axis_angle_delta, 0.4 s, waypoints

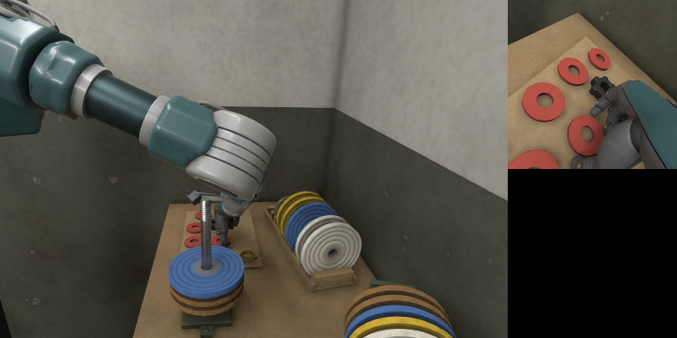R 459 -11 22, -6 2 -100, 26 97 0, 39, tips 15 9 124, 15 84 126, 7 44 74, -10 40 66, -22 39 60. Base. Camera 135 -718 527, 48 80 -36, 86 -50 4

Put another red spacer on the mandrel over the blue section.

position: 0.1 0.0 -0.2; rotation: -0.93 0.30 0.23 0.1; gripper: 2.3; thumb: -0.1 0.4 0.0; index: -0.1 -0.5 0.0; middle: 0.0 0.0 0.0; ring: 0.0 0.0 0.0; little: 0.0 0.0 0.0
base: 0.0 0.0 0.0
